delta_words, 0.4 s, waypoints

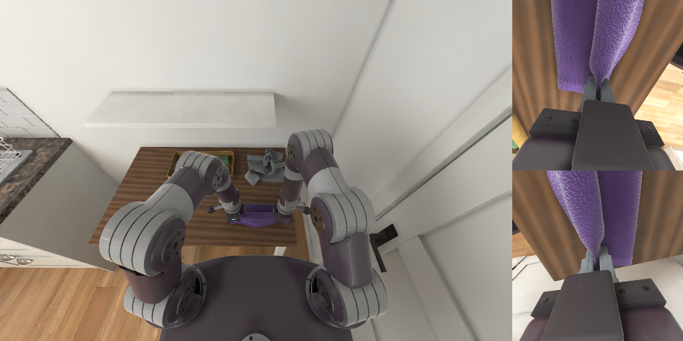R 116 814 360, -2 99 11, 0 -11 99, 13. L -92 812 359, 3 100 8, -1 8 -100, 11. Base. Head 0 52. Camera 845, 0 79 61, 100 0 0

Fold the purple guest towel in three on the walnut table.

R left 1 down 2 away 1 tipaway 1 open 10 L down 2 tipaway 1 open 15 B500500500
